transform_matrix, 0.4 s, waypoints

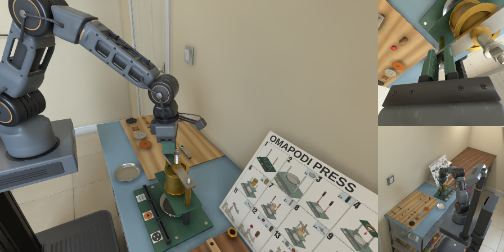R 453 -300 192, 6 -4 -100, -50 -87 0, 14. Base. Camera 251 -761 557, 44 75 -49, 88 -48 5
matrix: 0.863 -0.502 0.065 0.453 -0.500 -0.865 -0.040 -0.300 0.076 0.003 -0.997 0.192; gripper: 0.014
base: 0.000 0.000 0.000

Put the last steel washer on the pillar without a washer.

matrix: 0.863 -0.502 0.065 0.454 -0.500 -0.865 -0.041 -0.300 0.077 0.003 -0.997 0.188; gripper: 0.008
